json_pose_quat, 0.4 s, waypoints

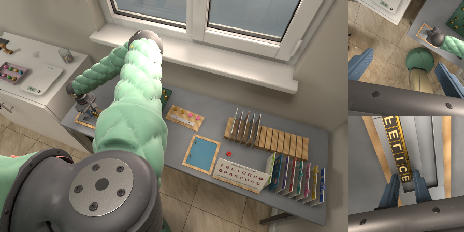R 648 212 791, -1 0 -100, -95 31 0, 25. L 678 426 1416, 0 0 -100, 0 -100 0, 110. Base. Camera 46 -337 1783, 51 7 -85, 7 -100 -4
{"right": {"position": [0.648, 0.212, 0.791], "rotation": [0.003, 0.588, -0.809, 0.000], "gripper": 0.025}, "left": {"position": [0.678, 0.426, 1.416], "rotation": [0.001, 1.000, 0.000, -0.001], "gripper": 0.110}, "base": [0.000, 0.000, 0.000]}

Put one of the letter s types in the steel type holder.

{"right": {"position": [0.647, 0.212, 0.803], "gripper": 0.030}, "left": {"position": [0.678, 0.426, 1.415], "rotation": [0.000, 1.000, 0.000, -0.001]}}
